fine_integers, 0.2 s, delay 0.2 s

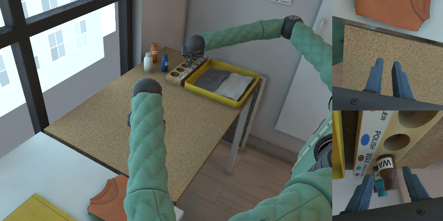R 854 -436 864, 36 -61 -71, 86 51 0, 50. L 617 344 952, 0 0 -100, 100 0 0, 16. Base. Camera 225 941 1661, 38 -69 -62, -85 -52 6
85435,-43578,86439,11964,20935,-4944,4994,61735,34395,95183,22149,22255,-64,1628,0,0,0

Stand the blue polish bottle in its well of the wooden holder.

84302,-41713,88523,11979,20956,-4950,4994,61755,34372,95173,22147,22252,-70,1628,1,0,3
